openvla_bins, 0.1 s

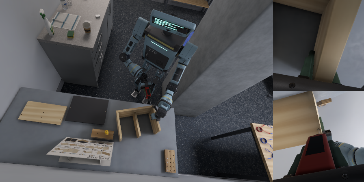R 119 29 1351, 20 87 -44, 97 -11 23, 42. L 170 264 1255, -16 42 89, 97 -12 23, 18. Base. Camera 2058, 15 -47 -87

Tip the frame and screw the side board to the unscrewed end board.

128 128 128 128 128 128 74 128 128 128 128 128 128 0 128 128 128
